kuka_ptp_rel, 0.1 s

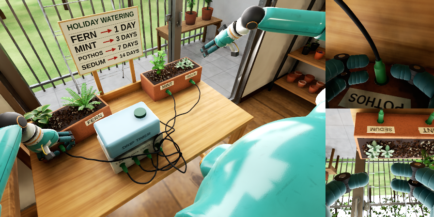R joints 71 93 -44 114 73 -60 -47, 571 -343 236, 66 7 -75, -10 99 0, 26, tips 0 -22 130, 12 21 131, -12 21 131. L joints 59 64 -35 78 83 -78 -68, 580 348 39, 18 -25 -95, -3 96 -26, 27, tips 0 22 130, 12 -21 130, -12 -22 130. Torso joints 446. Base. Camera 48 233 616, 61 -38 -70, -55 -83 -2

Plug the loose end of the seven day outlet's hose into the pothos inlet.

R: PTP_REL {A1 -0.01, A2 -0.04, A3 -0.02, A4 -0.08, A5 0.01, A6 0.02, A7 -0.06}
R: GRIP(26.4)
L: PTP_REL {A1 0.94, A2 0.58, A3 0.33, A4 1.96, A5 0.31, A6 -1.40, A7 2.04}
